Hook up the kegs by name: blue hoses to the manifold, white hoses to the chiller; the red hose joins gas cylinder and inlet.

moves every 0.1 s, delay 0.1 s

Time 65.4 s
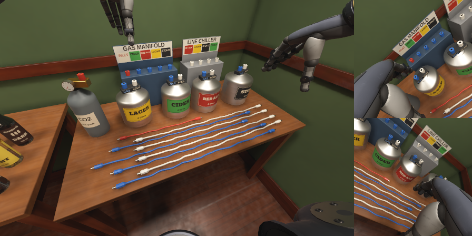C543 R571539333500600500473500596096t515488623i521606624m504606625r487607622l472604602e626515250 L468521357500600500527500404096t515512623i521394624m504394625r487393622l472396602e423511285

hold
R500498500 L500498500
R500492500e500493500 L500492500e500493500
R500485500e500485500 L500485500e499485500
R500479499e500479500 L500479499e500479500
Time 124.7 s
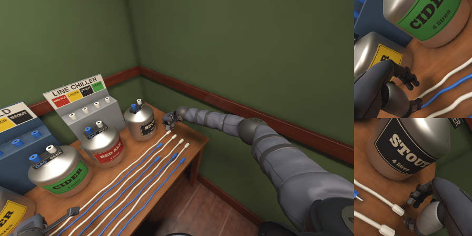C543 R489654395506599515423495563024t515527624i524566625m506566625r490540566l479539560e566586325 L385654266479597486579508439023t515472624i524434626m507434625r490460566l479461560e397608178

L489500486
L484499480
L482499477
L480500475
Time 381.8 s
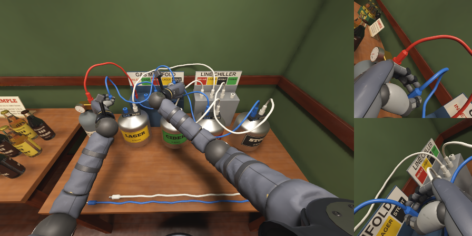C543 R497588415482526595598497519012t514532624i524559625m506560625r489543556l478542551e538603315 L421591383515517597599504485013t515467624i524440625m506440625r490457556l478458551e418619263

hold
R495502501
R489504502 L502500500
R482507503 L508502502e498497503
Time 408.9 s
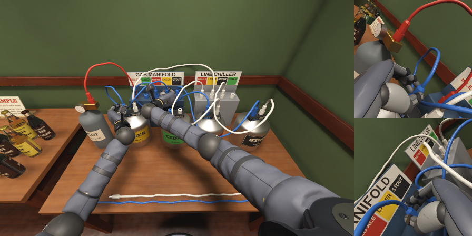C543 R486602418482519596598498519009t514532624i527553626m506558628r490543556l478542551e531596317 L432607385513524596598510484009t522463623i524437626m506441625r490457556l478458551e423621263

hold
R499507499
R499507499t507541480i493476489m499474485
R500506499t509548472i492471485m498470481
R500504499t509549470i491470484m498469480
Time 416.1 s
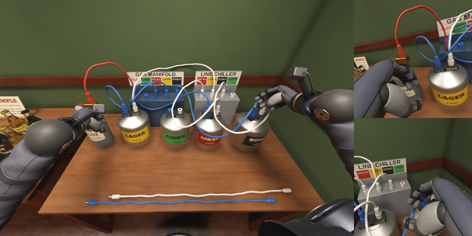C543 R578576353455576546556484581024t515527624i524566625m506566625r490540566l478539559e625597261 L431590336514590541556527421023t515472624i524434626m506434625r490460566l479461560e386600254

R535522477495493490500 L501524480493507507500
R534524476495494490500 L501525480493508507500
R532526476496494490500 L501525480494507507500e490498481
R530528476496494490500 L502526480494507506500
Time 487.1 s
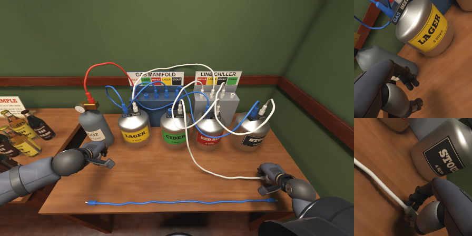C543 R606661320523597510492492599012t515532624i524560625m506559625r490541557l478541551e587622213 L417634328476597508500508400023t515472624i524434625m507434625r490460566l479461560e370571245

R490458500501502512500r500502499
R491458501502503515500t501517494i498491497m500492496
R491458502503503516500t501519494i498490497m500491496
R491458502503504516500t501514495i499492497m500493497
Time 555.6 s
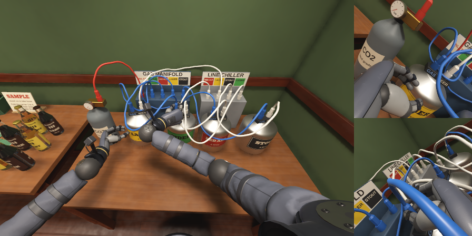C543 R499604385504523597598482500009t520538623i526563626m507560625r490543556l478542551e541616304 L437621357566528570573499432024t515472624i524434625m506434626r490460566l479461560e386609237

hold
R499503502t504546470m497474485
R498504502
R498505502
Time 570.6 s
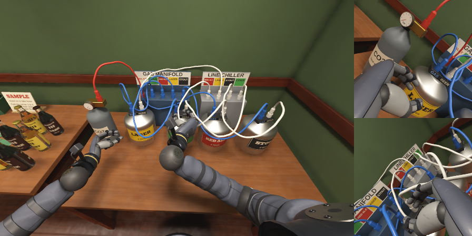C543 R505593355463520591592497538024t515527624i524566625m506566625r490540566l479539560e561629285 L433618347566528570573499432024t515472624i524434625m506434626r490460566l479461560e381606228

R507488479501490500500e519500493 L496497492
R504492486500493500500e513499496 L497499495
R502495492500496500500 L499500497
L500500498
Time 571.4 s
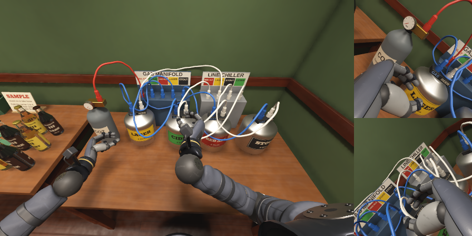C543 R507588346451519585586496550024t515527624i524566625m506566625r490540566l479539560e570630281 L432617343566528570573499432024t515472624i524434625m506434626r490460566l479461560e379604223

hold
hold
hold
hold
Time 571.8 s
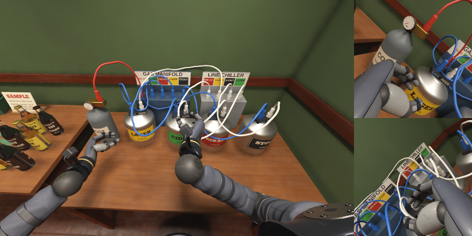C543 R507588346451519585586496550024t515527624i524566625m506566625r490540566l479539560e570630281 L432617343566528570573499432024t515472624i524434625m506434626r490460566l479461560e379604224

hold
hold
hold
hold
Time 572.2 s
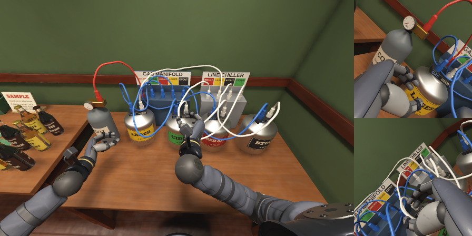C543 R507588346451519585586496550024t515527624i524566625m506566625r490540566l479539560e570630281 L432617343566528570573499432024t515472624i524434625m506434626r490460566l479461560e379604224

hold
hold
hold
hold
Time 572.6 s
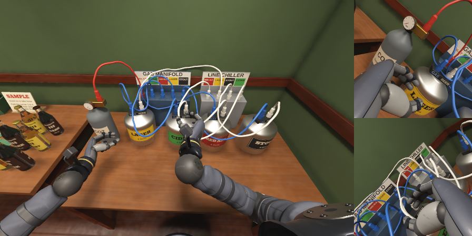C543 R507588346451519585586496550024t515527624i524566625m506566625r490540566l479539560e570630281 L432617343566528570573499432024t515472624i524434625m506434626r490460566l479461560e379604224

hold
hold
hold
hold
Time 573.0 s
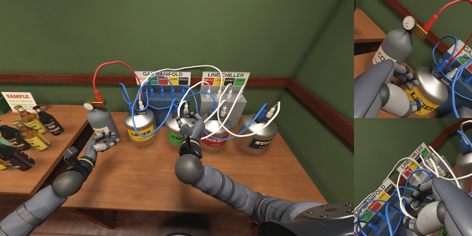C543 R507588346451519585586496550024t515527624i524566625m506566625r490540566l479539560e570630281 L432617343566528570573499432024t515472624i524434625m506434626r490460566l479461560e379604224

hold
hold
hold
hold
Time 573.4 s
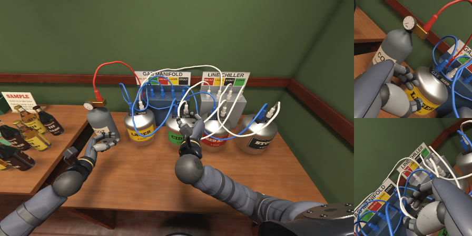C543 R507588346451519585586496550024t515527624i524566625m506566625r490540566l479539560e570630281 L432617343566528570573499432024t515472624i524434625m506434626r490460566l479461560e379604224

done
